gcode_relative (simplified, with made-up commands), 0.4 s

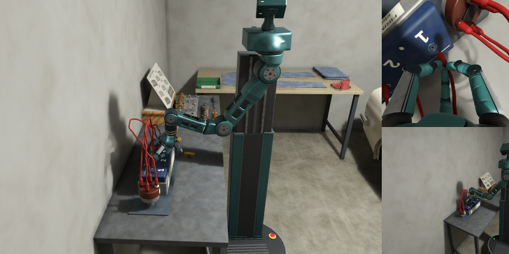R 119 -550 203, 17 -62 -76, 34 -69 64, 7, tips 0 -16 152, 9 5 149, -6 4 147. Base. Camera 1525 -385 1069, -90 2 -44, 2 100 -1

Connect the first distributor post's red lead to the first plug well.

G91 G1 X-0.8 Y-2.0 Z-11.1 A3.2 B4.0 C0.1 S8.8
